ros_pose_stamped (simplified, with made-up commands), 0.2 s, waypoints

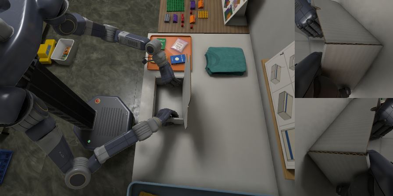R 583 -109 27, 64 -8 -76, 6 100 -6, 4, tips 14 36 124, 21 55 123, 3 55 125, -12 55 121, -27 55 109. L 592 118 32, 64 3 -77, -1 100 3, 4, tips 13 -37 123, 21 -56 125, 4 -56 124, -13 -56 121, -27 -55 109. Base. Camera 547 -346 901, -11 38 -92, 99 9 -8
right_pose: {position: {x: 0.5828, y: -0.1091, z: 0.0272}, orientation: {x: 0.016, y: 0.939, z: -0.037, w: 0.341}}
right_gripper: {position: 0.0039}
right_thumb: {thumb_x: 0.0141, thumb_y: 0.0362, thumb_z: 0.1239}
right_index: {index_x: 0.0205, index_y: 0.0549, index_z: 0.1227}
right_middle: {middle_x: 0.0029, middle_y: 0.0551, middle_z: 0.1254}
right_ring: {ring_x: -0.0123, ring_y: 0.0552, ring_z: 0.1214}
right_little: {little_x: -0.0273, little_y: 0.0555, little_z: 0.1091}
left_pose: {position: {x: 0.5918, y: 0.1184, z: 0.0315}, orientation: {x: 0.002, y: 0.940, z: 0.016, w: 0.340}}
left_gripper: {position: 0.0039}
left_thumb: {thumb_x: 0.0125, thumb_y: -0.0370, thumb_z: 0.1233}
left_index: {index_x: 0.0213, index_y: -0.0556, index_z: 0.1245}
left_middle: {middle_x: 0.0043, middle_y: -0.0562, middle_z: 0.1240}
left_ring: {ring_x: -0.0127, ring_y: -0.0557, ring_z: 0.1212}
left_little: {little_x: -0.0272, little_y: -0.0552, little_z: 0.1092}
base: {forward: 0.0000, left: 0.0000, turn_left: 0.000}

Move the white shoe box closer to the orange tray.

right_pose: {position: {x: 0.5826, y: -0.1095, z: 0.0214}, orientation: {x: 0.016, y: 0.939, z: -0.036, w: 0.341}}
right_gripper: {position: 0.0000}
right_thumb: {thumb_x: 0.0147, thumb_y: 0.0401, thumb_z: 0.1224}
right_index: {index_x: 0.0206, index_y: 0.0544, index_z: 0.1222}
right_middle: {middle_x: 0.0034, middle_y: 0.0541, middle_z: 0.1249}
right_little: {little_x: -0.0273, little_y: 0.0553, little_z: 0.1091}
left_pose: {position: {x: 0.5917, y: 0.1179, z: 0.0266}, orientation: {x: 0.002, y: 0.940, z: 0.016, w: 0.341}}
left_gripper: {position: 0.0000}
left_thumb: {thumb_x: 0.0130, thumb_y: -0.0405, thumb_z: 0.1223}
left_index: {index_x: 0.0213, index_y: -0.0541, index_z: 0.1240}
left_middle: {middle_x: 0.0042, middle_y: -0.0563, middle_z: 0.1234}
